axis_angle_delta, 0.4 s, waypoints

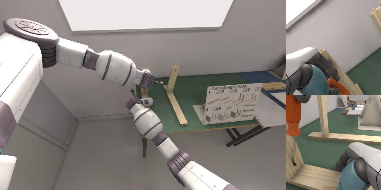R 723 -5 820, 53 9 -84, 15 -99 -1, 34, tips 22 20 153, 21 94 154, 9 56 79. L 769 7 1026, 37 9 -93, -93 -5 -37, 11, tips 20 -42 152, 35 -76 154, 9 -71 153. Base. Head 2 46. Camera 127 2 1537, 69 3 -72, 4 -100 0

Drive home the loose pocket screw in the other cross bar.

right position: -0.1 0.0 0.0; rotation: 0.95 0.29 0.09 0.1; gripper: 1.9; thumb: 0.2 2.9 -0.6; index: 0.4 -2.9 -0.6; middle: 0.0 0.0 0.0
left position: -2.1 0.6 2.4; rotation: -0.44 -0.06 0.90 21.1; gripper: 0.0; thumb: -0.1 -2.4 -0.9; index: -0.5 2.0 -0.8; middle: 0.0 1.0 -0.4
base: 0.0 0.0 0.0
